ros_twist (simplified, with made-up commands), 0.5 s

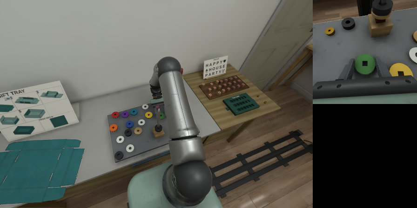R 471 -72 43, -70 5 -72, 7 100 0, 50. Base. Head -19 52. Camera 4 125 818, 58 -20 -79, -33 -94 0

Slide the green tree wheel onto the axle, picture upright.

twist: {linear: {x: -0.028, y: 0.015, z: 0.208}, angular: {x: 0.00, y: 0.01, z: 0.07}}
gripper: {position: 0.040}
cmd_vel: {linear: {x: 0.000, y: 0.000}, angular: {z: 0.000}}
head: {pan: 0.00, tilt: 0.00}
